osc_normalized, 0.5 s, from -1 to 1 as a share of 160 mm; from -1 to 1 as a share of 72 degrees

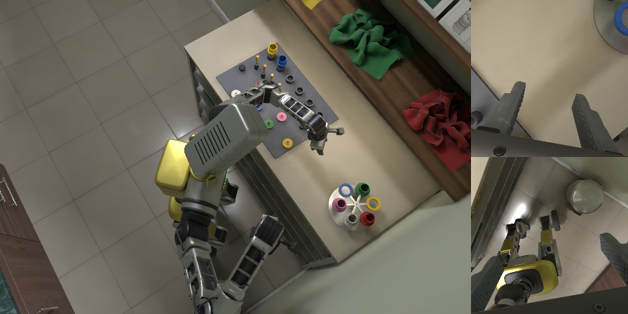R 280 -189 473, 0 0 -100, 0 -100 0, 110. L 460 292 172, 35 0 -94, -8 -100 -3, 54. Base. Camera 218 -345 1666, -7 32 -95, 97 24 1

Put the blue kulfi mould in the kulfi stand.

[0.000, 0.000, 0.000, 0.000, 0.000, 0.000, -1.00, -0.351, 0.507, 0.016, 0.001, -0.016, 0.131, -0.04, 0.000, 0.000, 0.000]
